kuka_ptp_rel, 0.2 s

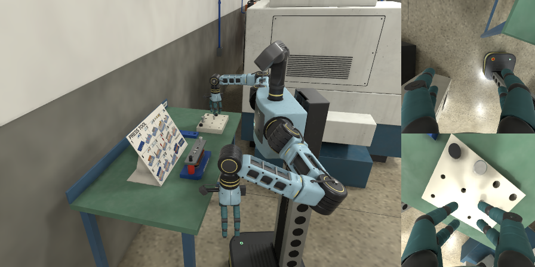R joints 91 112 -95 94 -90 86 -126, 276 -616 973, 0 1 -100, 32 -95 -1, 33, tips 19 -25 131, 19 24 131, -19 24 131, -19 -24 131. L joints 122 109 -99 119 -89 113 -79, 299 480 1081, 0 0 -100, 0 -100 0, 112, tips 19 66 131, 19 -66 131, -19 -66 131, -19 66 131. Torso joints 732. Base. Camera 379 1137 1738, 0 -88 -47, -100 1 -3

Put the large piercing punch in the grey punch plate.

R: PTP_REL {A1 -1.07, A2 -2.13, A3 -5.14, A4 -5.98, A5 1.66, A6 -6.18, A7 -1.70}
R: GRIP(33.3)
L: PTP_REL {A1 0.00, A2 -0.05, A3 0.00, A4 -0.05, A5 0.01, A6 0.00, A7 0.00}
